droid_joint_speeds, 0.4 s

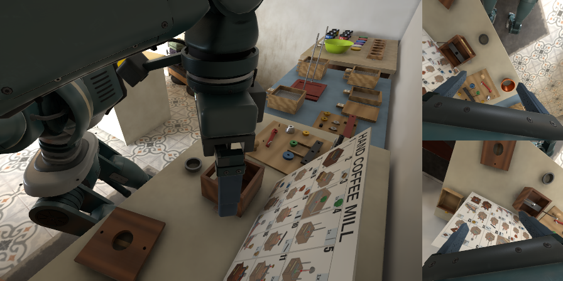R joints -3 111 24 107 -64 102 -152, 347 -412 308, 0 0 -100, 6 100 0, 110. L joints 122 8 -92 79 121 -98 73, 416 -25 336, 0 0 -100, 0 100 0, 110. Torso joints 353. Base. Camera 302 -607 512, 14 77 -62, 98 -19 -2

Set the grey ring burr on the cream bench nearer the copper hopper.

[0.15, 0.03, -0.17, 0.00, -0.03, 0.00, 0.46, 0.00, 0.00, 0.00, 0.00, 0.00, 0.00, 0.00, 0.00, 0.00, -0.001, 0.000, 0.000, 0.000]
